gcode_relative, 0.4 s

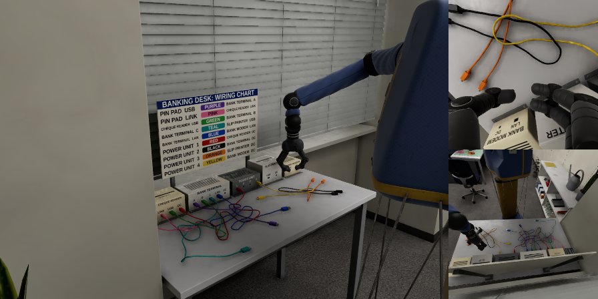R 590 -611 81, 0 -8 -100, 86 52 -5, 25, tips 0 -25 159, 15 23 160, -15 23 160. Camera 118 1081 721, 44 -85 -29, -89 -45 -2

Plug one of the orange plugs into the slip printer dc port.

G91 G1 X-53.6 Y-68.3 Z-17.0 A-1.9 B1.1 C-19.5 S25.4
